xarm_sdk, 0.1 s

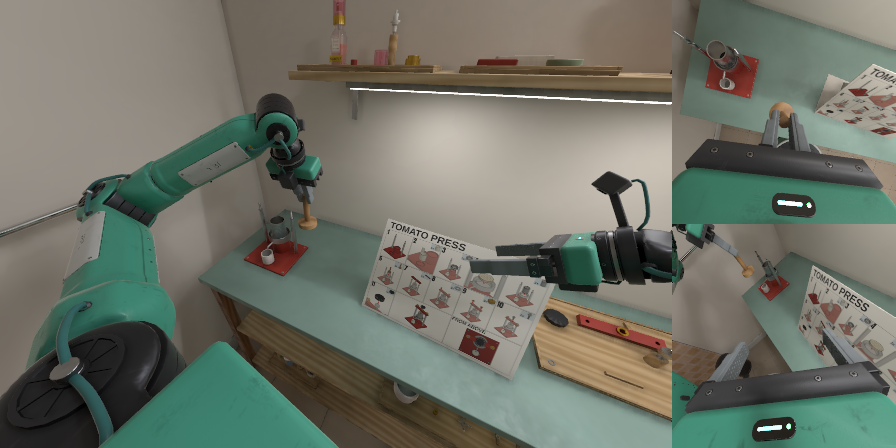R 509 -14 385, 13 81 -58, 91 -33 -25, 110. L 500 400 378, 36 8 -93, 22 -97 0, 15. Base. Camera 126 54 657, 67 45 -58, 56 -83 0
right.set_servo_cartesian([509.2, -14.5, 385.1, -156.6, -51.0, 51.7])
right.set_gripper_position(850)
left.set_servo_cartesian([500.0, 400.1, 378.3, -180.0, -21.7, 12.9])
left.set_gripper_position(113)
base.move(0.0, 0.0, 0.0)

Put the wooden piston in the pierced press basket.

right.set_servo_cartesian([509.6, -15.5, 384.9, -156.6, -51.1, 51.6])
left.set_servo_cartesian([500.5, 399.1, 378.6, -179.9, -21.7, 12.8])
left.set_gripper_position(63)
base.move(-5.6, 16.7, 0.0)
